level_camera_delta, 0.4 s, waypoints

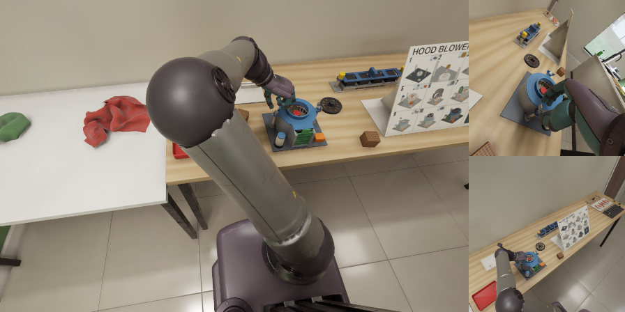R 145 521 516, 6 100 0, 100 -6 7, 22, tips 15 28 124, 23 65 126, 6 66 125, -10 40 66, -21 39 58. Base. Camera 645, 0 86 52, 100 0 0

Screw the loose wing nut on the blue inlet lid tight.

R496500497500392500500t500500500i500499500m500500500r500500500l500500500 B500500500
